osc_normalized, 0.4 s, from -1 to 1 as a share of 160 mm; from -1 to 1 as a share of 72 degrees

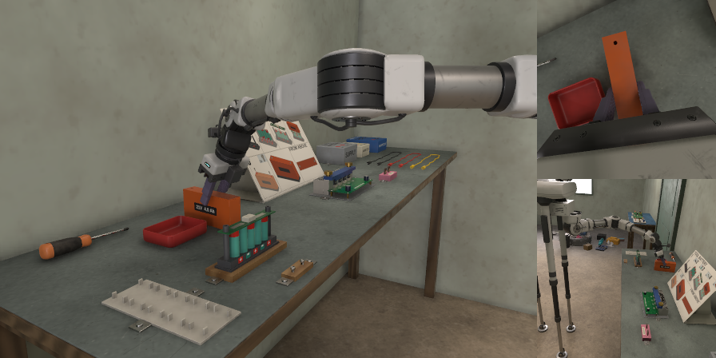R 945 27 66, 47 -6 -88, -14 -99 0, 37. Base. Camera 318 763 323, 52 -82 -22, -85 -53 -1

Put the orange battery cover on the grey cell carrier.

[-0.069, 0.043, 0.324, -0.015, 0.037, 0.120, 0.53, 0.000, 0.000, 0.000]
